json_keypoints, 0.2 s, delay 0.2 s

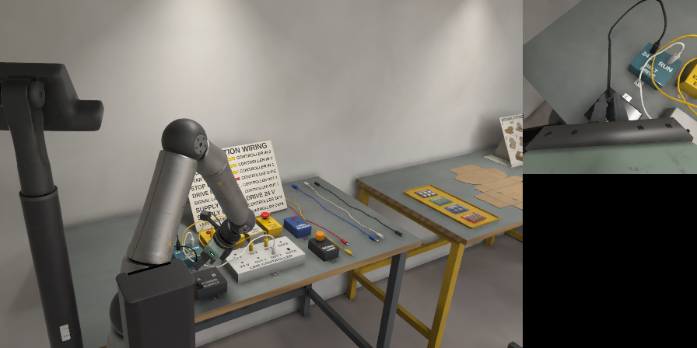R 322 -256 91, 44 43 -79, 70 -71 0, 12. Base. Camera -748 166 882, 79 -47 -39, -50 -87 3
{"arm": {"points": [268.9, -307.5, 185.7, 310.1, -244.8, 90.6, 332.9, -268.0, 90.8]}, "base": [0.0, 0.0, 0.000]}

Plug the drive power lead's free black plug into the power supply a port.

{"arm": {"points": [270.2, -309.1, 169.3, 315.3, -249.6, 74.7, 329.5, -264.2, 74.6]}, "base": [0.0, -0.1, 0.000]}
